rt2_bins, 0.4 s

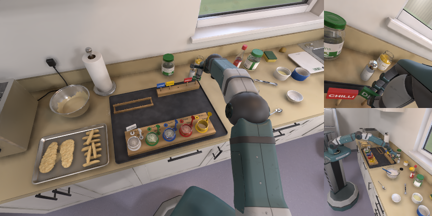R 661 495 93, -7 16 -98, 91 42 0, 4, tips 15 35 125, 24 52 126, 6 54 126. Base. Head 40 55. Camera -4 220 738, 44 37 -82, 64 -77 0

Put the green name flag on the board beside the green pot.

0 128 128 133 128 128 128 255 129 133 126 127 125 127 128 125 127 128 128 128 128 128
